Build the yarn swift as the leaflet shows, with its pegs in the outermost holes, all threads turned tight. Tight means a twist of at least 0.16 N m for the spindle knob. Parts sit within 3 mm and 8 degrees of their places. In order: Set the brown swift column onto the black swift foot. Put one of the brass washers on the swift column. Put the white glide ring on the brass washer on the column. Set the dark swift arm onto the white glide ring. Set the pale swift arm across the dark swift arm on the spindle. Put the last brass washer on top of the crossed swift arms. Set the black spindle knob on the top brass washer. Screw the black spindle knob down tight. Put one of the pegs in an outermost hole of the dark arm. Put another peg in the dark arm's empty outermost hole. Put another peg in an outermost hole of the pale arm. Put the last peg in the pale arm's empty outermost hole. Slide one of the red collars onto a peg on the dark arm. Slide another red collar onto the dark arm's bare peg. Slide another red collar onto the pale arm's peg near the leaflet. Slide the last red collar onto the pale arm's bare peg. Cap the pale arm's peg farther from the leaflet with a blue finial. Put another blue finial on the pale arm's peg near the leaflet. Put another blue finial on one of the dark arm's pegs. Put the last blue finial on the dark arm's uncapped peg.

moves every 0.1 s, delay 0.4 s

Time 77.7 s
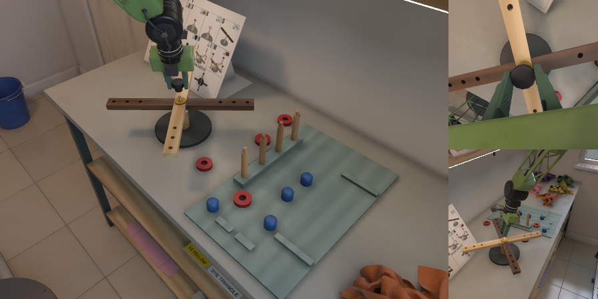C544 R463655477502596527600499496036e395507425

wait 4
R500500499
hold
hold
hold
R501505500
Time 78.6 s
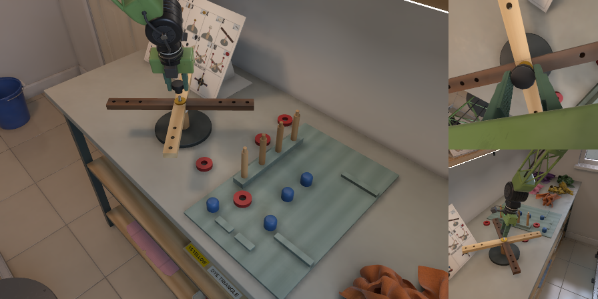C544 R463656477502596527600499496036e395507425

R501510500
R501513500
R500511500
R500508500
R500505500
hold
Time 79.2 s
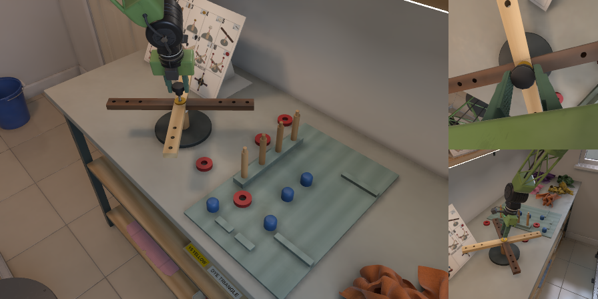C544 R463658477502596527600499496036e397508425

hold
R500500500500500500514
hold
hold
R500500500
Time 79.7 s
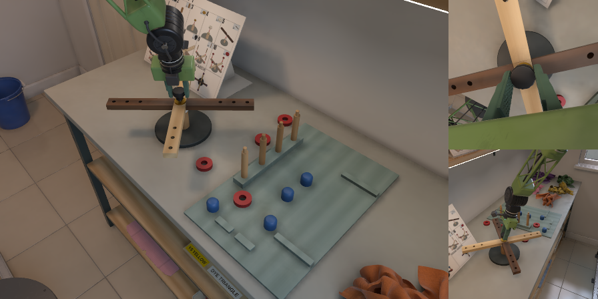C544 R463662477501596527600500496036e399510427

R500500500497500500500
R500501499492500500500
R500501499488500501500
R500500498486500501500
R500500497487500501500
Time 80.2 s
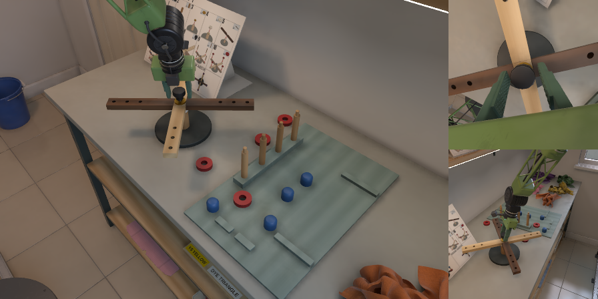C544 R463662477501596527600500496050e399510427

R499500498490501500500
R500500499493501500500
hold
hold
hold
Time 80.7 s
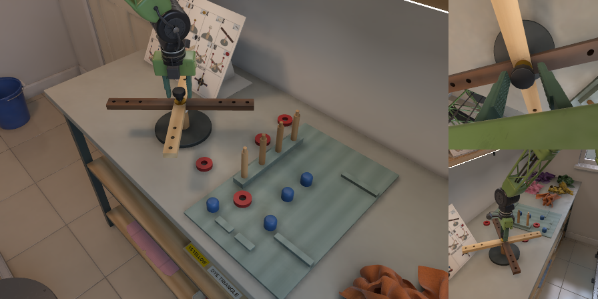C544 R463662476500600505600500496050e397512434

R500500500500499500483
hold
hold
hold
hold
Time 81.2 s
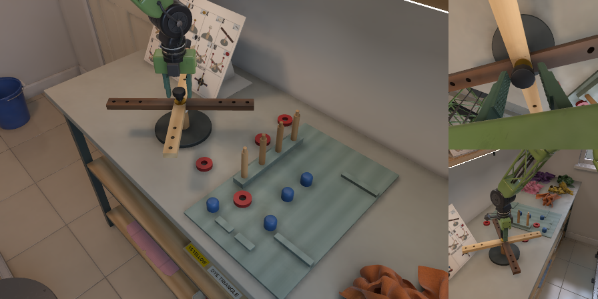C544 R463662476500600500600500495050e397513435

R500500500500500500495
hold
hold
R500500500500518500500
R500500500500535500500
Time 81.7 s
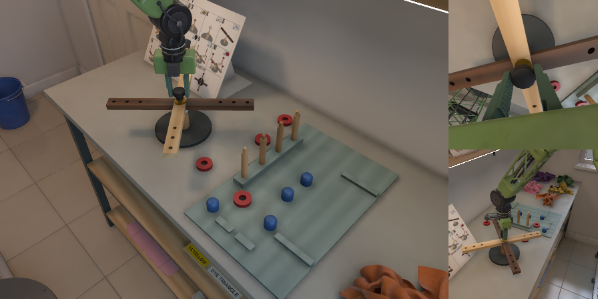C544 R463662476500600500600500496036e397513435

R500500500500540500500
R500500500500540500500
R500500500500540500500
R500500500500541500500
R500500500500541500500
R500500500500540501500
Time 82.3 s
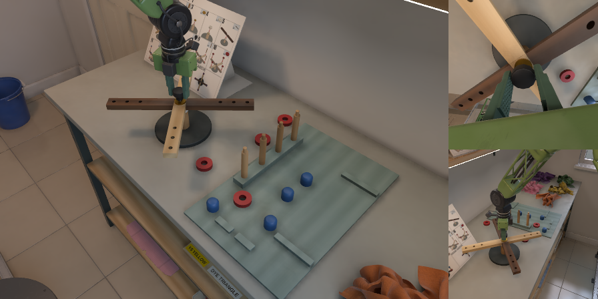C544 R463662476500600500590500455036e397512435

R500500500500540501500
R500500500500540500500
R500500500500540500500
R500500500500541500500
R500500500500541500500
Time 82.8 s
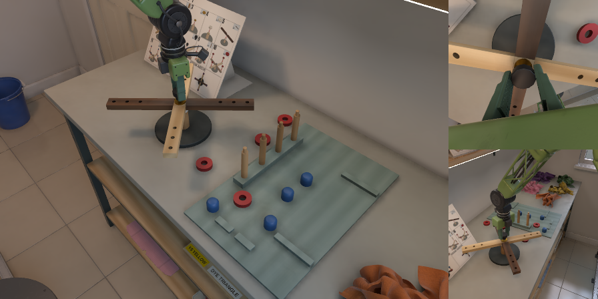C544 R463662476499600500525500403036e398513435

R500500500500540500500
R500500500499540500500
R500500500499540500500
R500500500500541500500
R500499500500541500500
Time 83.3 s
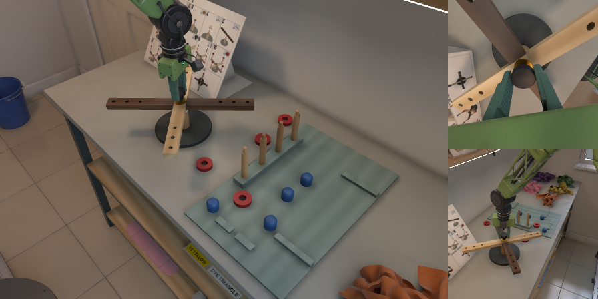C544 R463662476500600500456500410036e398513435

R500499500500540500500
R500499500500540500500
R500499500500541500500
R500499500500541500500
R500499500500540500500
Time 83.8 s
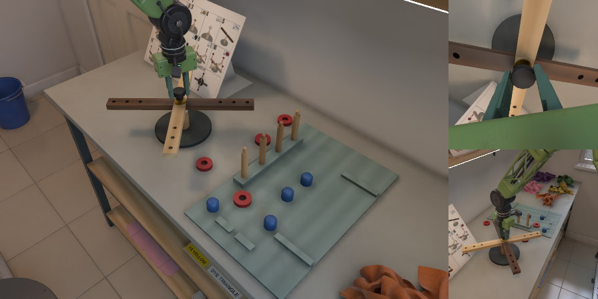C544 R463662476500600500403500475036e397513435

R500499500500540500500
R500499500500537500500
R500499500500523500500
R500499500500508500500
hold
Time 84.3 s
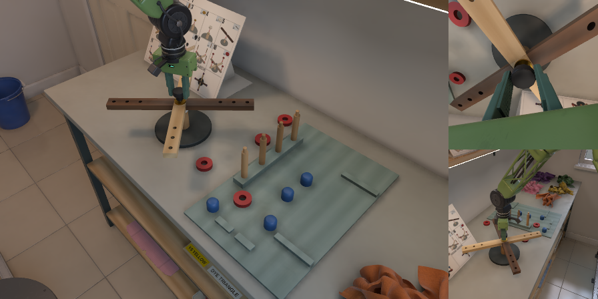C544 R463662476500600500414500550036e397513435

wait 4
R500498500
hold
hold
R500498500500500500510
R500498500500500500508
R500499500
hold
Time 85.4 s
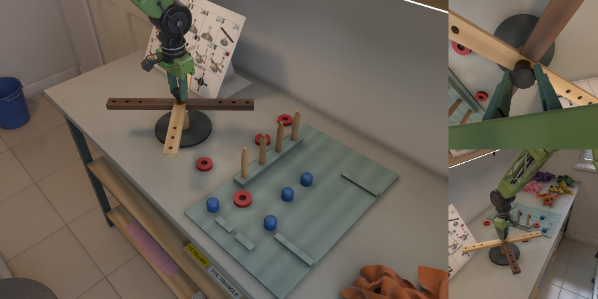C544 R463662476500600500431500573036e397513435

R500501500500491500500
R500500500500475500500
R500500500500464500500
R500500500500461500500
R500500500500461500500
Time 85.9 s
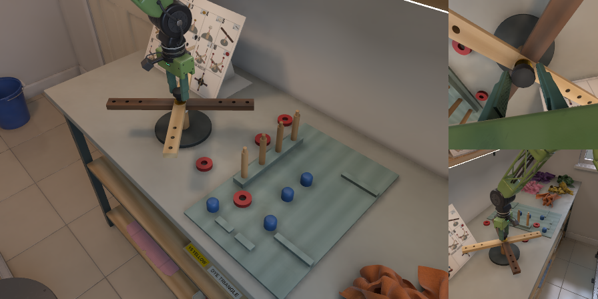C544 R463662476500600500430500571044e397512435

R500500500500461500500
R500500500500460500500
R500500500500460500500
R500500500500461500500
R500500500500461500500
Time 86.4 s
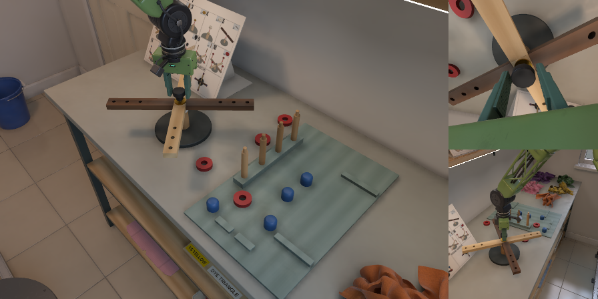C544 R463662476500600500402500518044e397512435

R500500500500461500500
R500500500500461501500
R500500500500461501500
R500500500500461500500
R500500500500461500500
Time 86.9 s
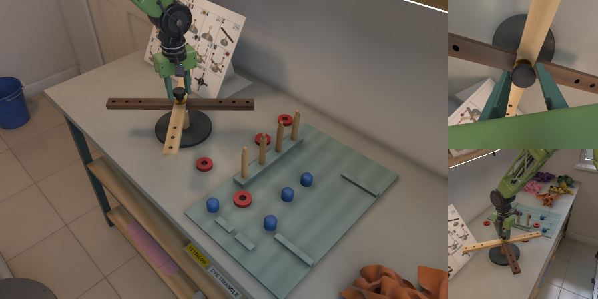C544 R463662476500600500417500444044e397512435

R500500500500461500500
R500500500501461500500
R500500500501461500500
R500500500500461500500
R500500500500460500500
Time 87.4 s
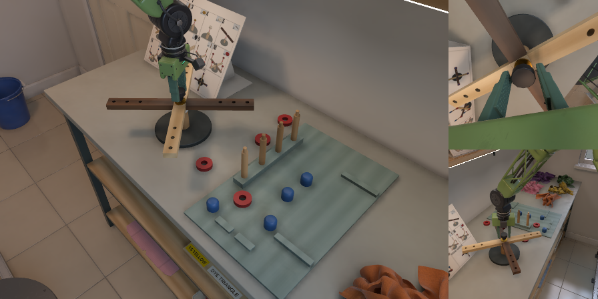C544 R463662476500600500478500402044e397513435

R500500500500460500500
R500500500500461500500
R500500500500461500500
R500500500500461500500
R500500500500461500500
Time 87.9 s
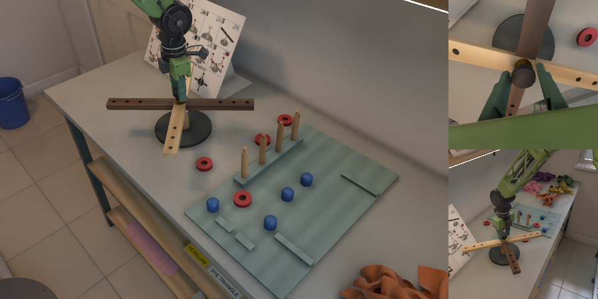C544 R463662476500600500552501414044e397512435

R500500500500461500500
R500500500500461500500
R500500500500461500500
R500500500500461500500
R500499500501461500500
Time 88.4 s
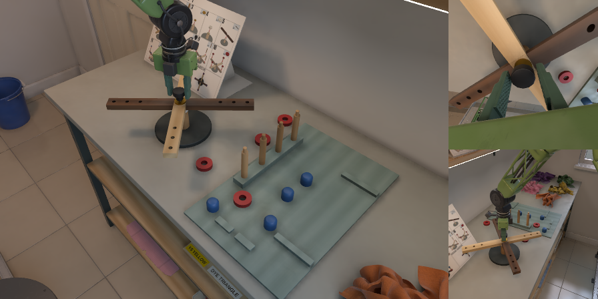C544 R463662476499600500598501481044e397513435

R500500500501461500500
R500500500500461500500
R500500500500460499500
R500501500500460500500
R500500500500461500500
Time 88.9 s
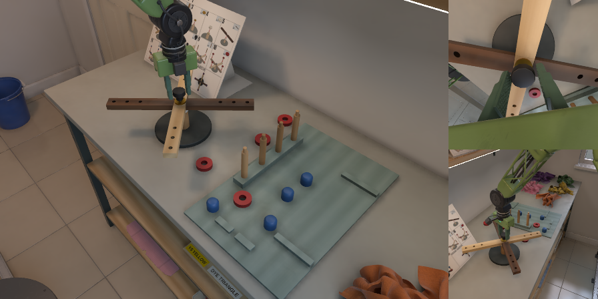C544 R463662476499600500588500547044e397513435

R500500500500467500500
R500499500500479500500
R500500500500490500500
hold
hold
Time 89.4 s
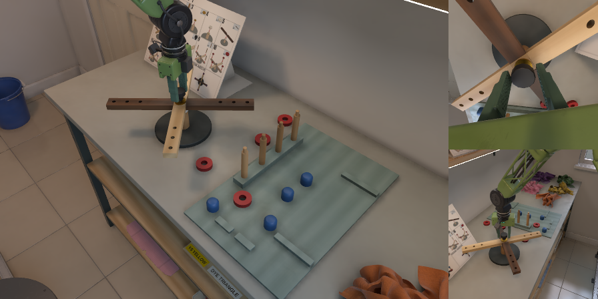C544 R463662476500600500531500595044e397513435

R500500500500500500488
hold
hold
hold
R500500500500502500500
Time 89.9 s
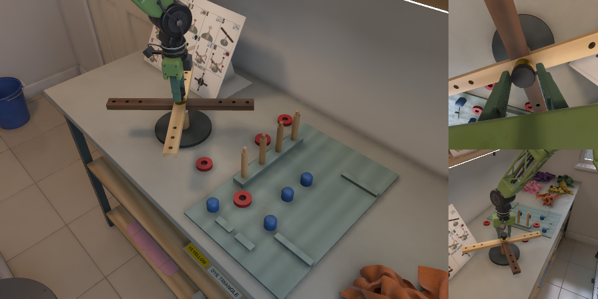C544 R463662476500600500511500599044e397512435

R500500500500516500495
R500500500500531500500
R500500500500538500500
R500500500500540500500
R500500500500540500500
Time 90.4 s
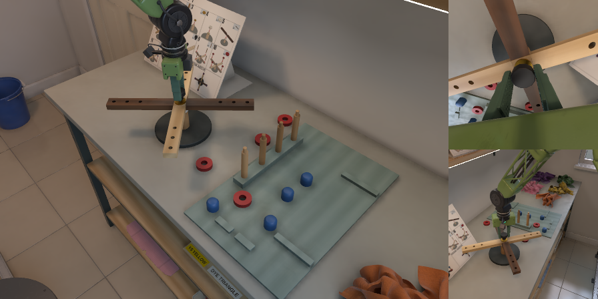C544 R463662476500600500512500599036e397513435

R500500500500540500500
R500500500500540500500
R500500500500540500500
R500500500500540500500
R500500500500539500500
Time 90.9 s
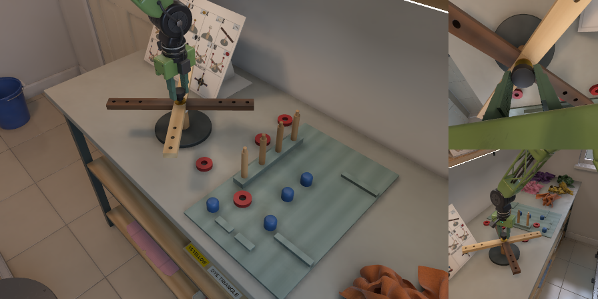C544 R463662476500600500573500568036e397513435

R500500500500539500500
R500500500500540500500
R500500500500540500500
R500500500500540500500
R500500500500540500500
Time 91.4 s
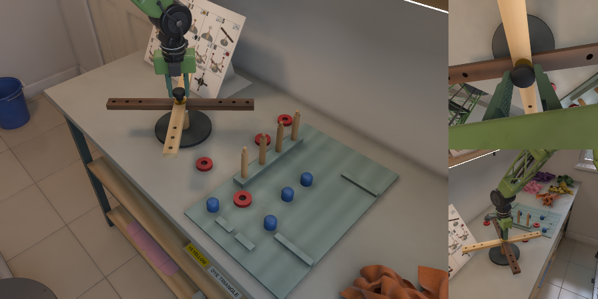C544 R463662476500600500600500491036e397512435

R500499500500540500500
R500499500500540500500
R500499500500540500500
R500499500500540501500
R500499500500540501500
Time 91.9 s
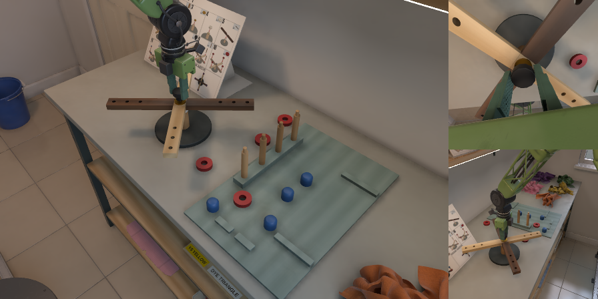C544 R463662476500600500570500429036e397512435

R501499500500540500500
R501499500500539500500
R501499500500539500500
R501499500499540500500
R501499500499540500500
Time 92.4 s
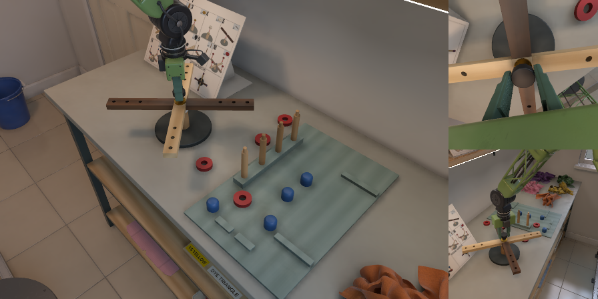C544 R463662476499600500493500400036e397513435

R501499500500540499500
R500499500500540499500
R500499500500540500500
R500499500500540500500
R501499500500540500500
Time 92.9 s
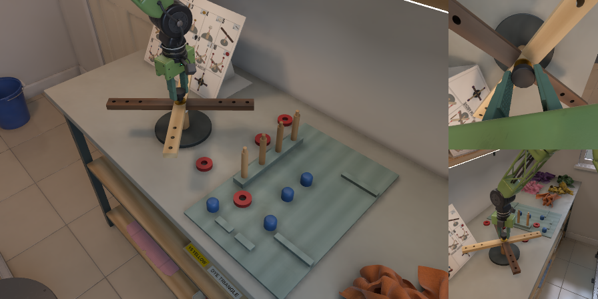C544 R463662476499600500426500433036e397513435

R500499500500540500500
R500499500499540500500
R500499500499539500500
R500499500500539500500
R500499500500538500500
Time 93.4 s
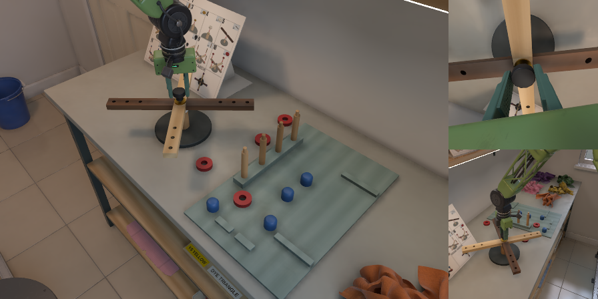C544 R463662476500600500400500504036e397512435

R500499500500525500500
hold
hold
R500499500500500500510
R500499500500500500509
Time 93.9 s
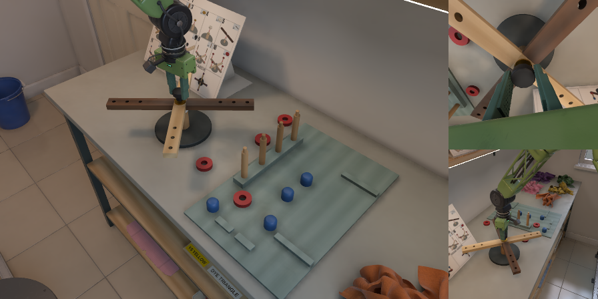C544 R463662476500600500428500569036e397513435

hold
hold
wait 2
R500500500500498500500
R500500500500485500500
R500500500500470500500
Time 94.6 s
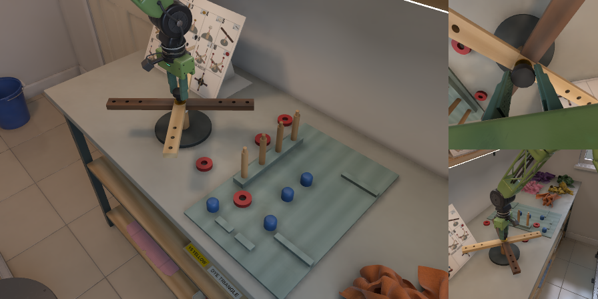C544 R463662476500600500430500572045e397512435

R500501500500462500500
R500500500500461500500
R500500500500461500500
R500500500501461500500
R500500500500461500500
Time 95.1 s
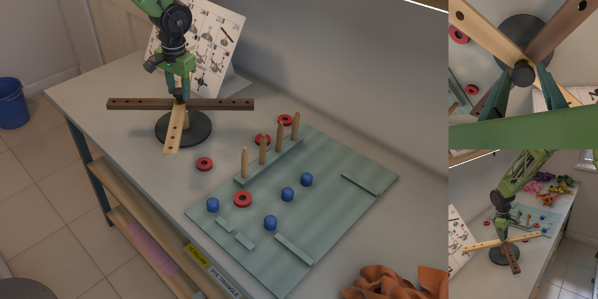C544 R463662476500600500415500553045e397512435

R500500500500461500500
R500500500500461500500
R500500499500461500500
R500500500500461500500
R500500500500461500500
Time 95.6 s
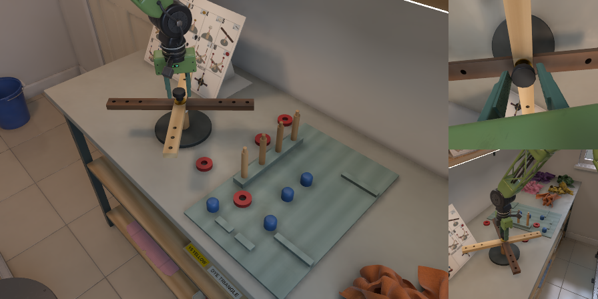C544 R463662476500600500402500480045e397512435

R500500500500461500500
R500500500500461500500
R500500500500461500500
R500500500500461500500
R500500500500461500500
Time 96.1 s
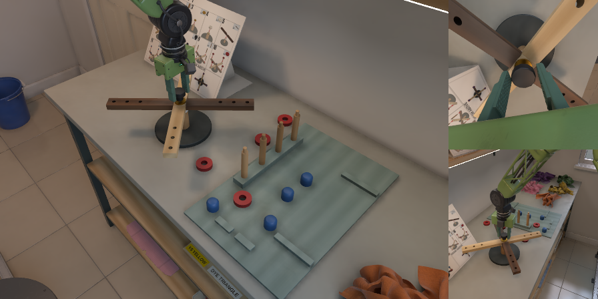C544 R463662476500600500449500414045e397512435

R500500500500461500500
R500500500500461500500
R500500500500461500500
R500500500500461500500
R500500500500461500500
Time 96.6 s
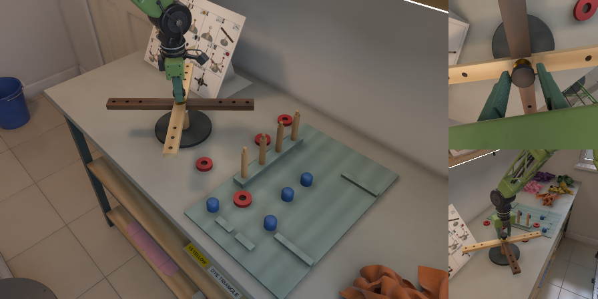C544 R463662476500600500514500401045e397512435

R500500500500461500500
R500500500500461500500
R500500500500461500500
R500500500500461500500
R500500500500461500500
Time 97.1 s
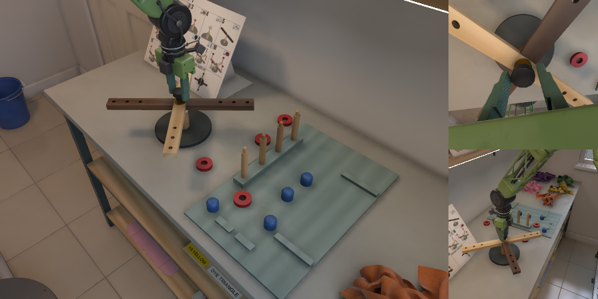C544 R463662476500600500579500438045e397512435

R500500500500461500500
R500500500500461500500
R500500500500461500500
R500500500500461500500
R500500500500461500500
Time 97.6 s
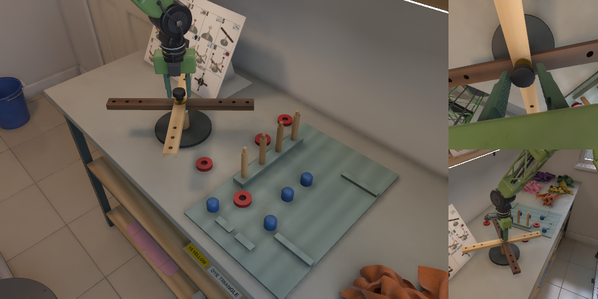C544 R463662476500600500600500509045e397512435

R500500500500461500500
R500500500500461500500
R500500500500461500500
R500500500500471500500
R500500500500484500500
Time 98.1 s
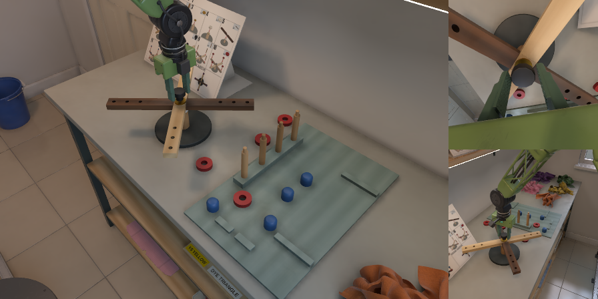C544 R463662476500600500566500575045e397513435

R500500500500493500500
hold
hold
R500500500500500500487
hold
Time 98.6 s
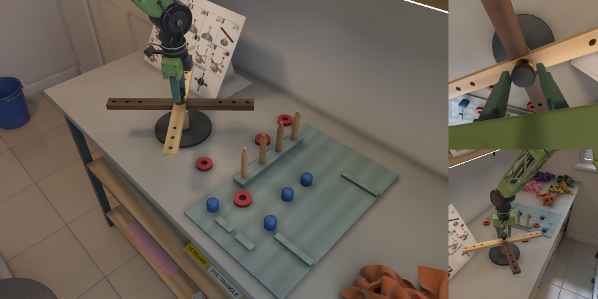C544 R463662476500600500513500599045e397513435

hold
hold
hold
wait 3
R500500500500501500500
R500500500500514500495
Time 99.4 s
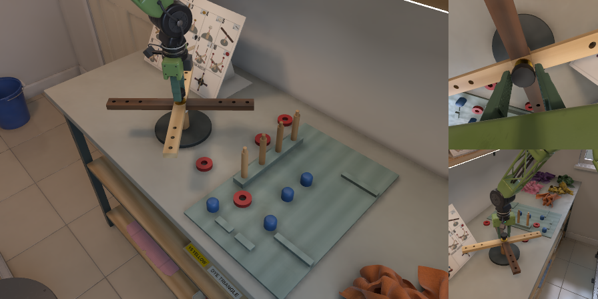C544 R463662476500600500511500599037e397513435

R500500500500531500500
R500500500500538500500
R500499500500539500500
R500499500500540500500
R500499500500540500500
R500499500500540500500
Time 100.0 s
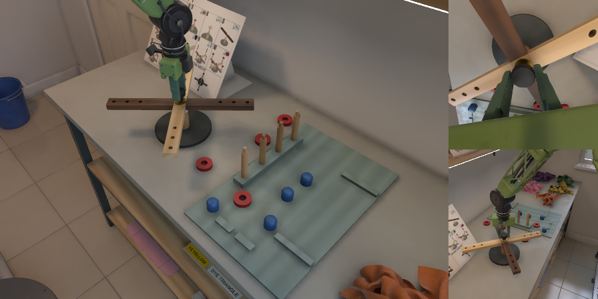C544 R463662476500600500534500594036e398513435

R500499500500540500500
R500499501500540500500
R500499501500540500500
R500499500500540500500
R500499500500540500500
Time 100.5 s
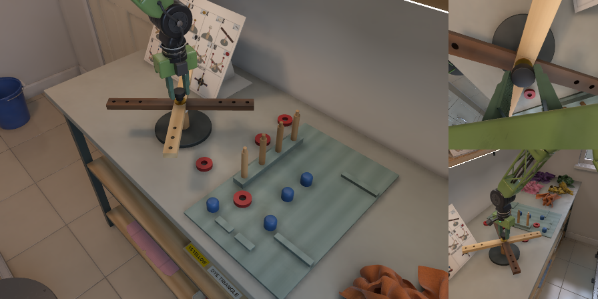C544 R463662476499600500590500544036e398513435

R500499500500540500500
R500499501500539500500
R501499501500539500500
R501499500500540500500
R501499500500540500500
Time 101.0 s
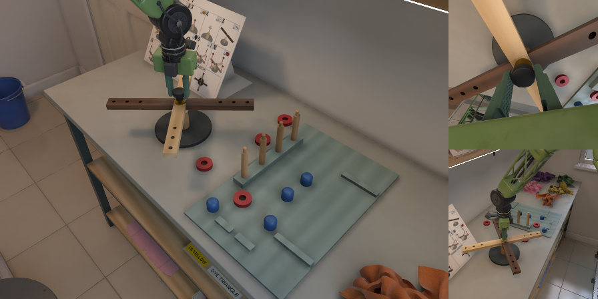C544 R463662476500600500592500461036e397512435

R501499500500540500500
R501499501500540500500
R501499500500540500500
R501499500500540500500
R501499500499540499500
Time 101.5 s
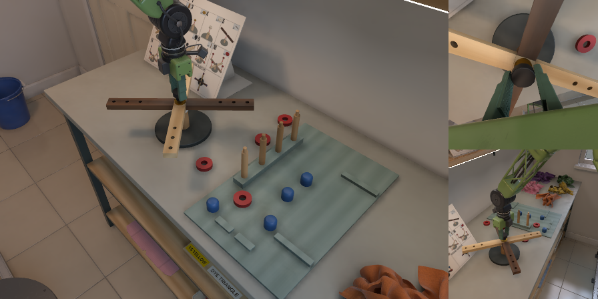C544 R463662476500600500540500408036e397513435

R501499500499540499500
R501499500500540500500
R501499500500540500500
R501499500500539500500
R501499500500539500500
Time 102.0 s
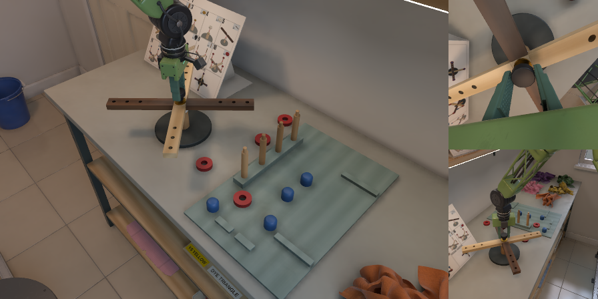C544 R463662476500600500471500404036e397513435

R501499500500540500500
R501499500499540500500
R501499500499540500500
R500499500500540500500
R500499500500540500500
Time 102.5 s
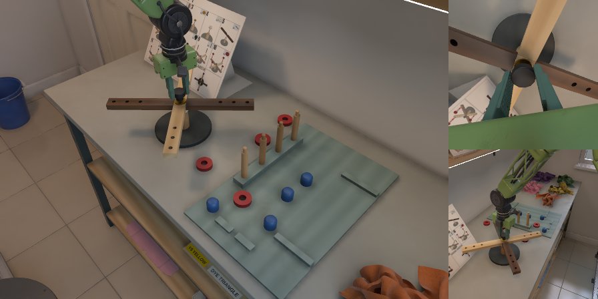C544 R463662476499600500413500451036e398513435

R500499499500540500500
R500499500500540500500
R500499500500539500500
R500499500500526500500
hold
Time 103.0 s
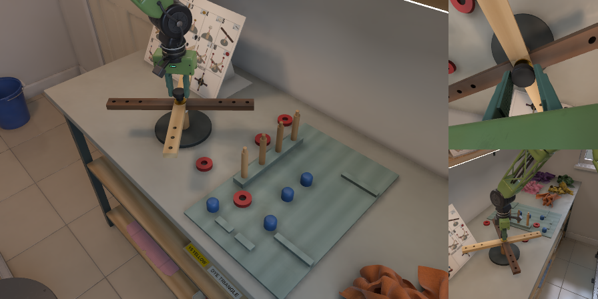C544 R463662476500600500406500533036e397513435

hold
R500499500500500500510
R500499500500500500509
hold
hold
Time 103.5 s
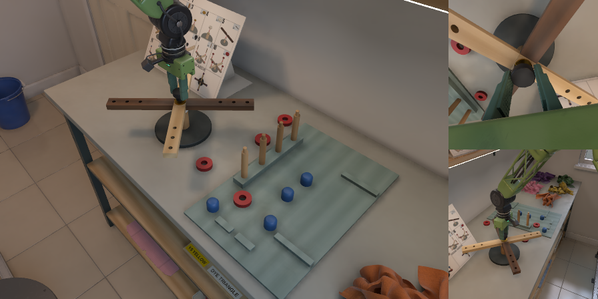C544 R463662476500600500431500572036e398513435

R500500500500499500500
R500500500500487500500
R500500500500471500500
R500500500500462500500
R500500500500461500500
